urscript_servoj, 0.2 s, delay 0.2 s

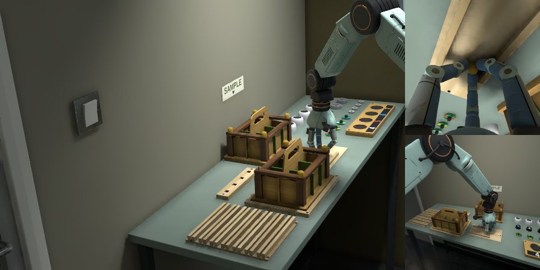R joints 38 43 90 8 40 -38, 415 -349 20, 0 0 -100, 99 -11 0, 14, tips 0 -15 147, 13 8 148, -13 8 148. Torso joints 272. Base. Camera 14 1422 772, 40 -85 -35, -91 -40 -8
servoj([0.6713, 0.7570, 1.5713, 0.1403, 0.7045, -0.6634])
rq_move(229)
set_thumb([0.000, -0.015, 0.147])
set_index([0.013, 0.008, 0.148])
set_middle([-0.013, 0.008, 0.148])
set_torso([0.272])
set_base([0.000, 0.000, 0.0000])

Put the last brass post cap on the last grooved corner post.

servoj([0.6717, 0.7469, 1.5727, 0.1377, 0.7146, -0.6605])
rq_move(255)
set_thumb([0.000, -0.005, 0.142])
set_index([0.001, 0.001, 0.139])
set_middle([0.000, 0.000, 0.139])
set_base([0.000, 0.000, -0.0001])
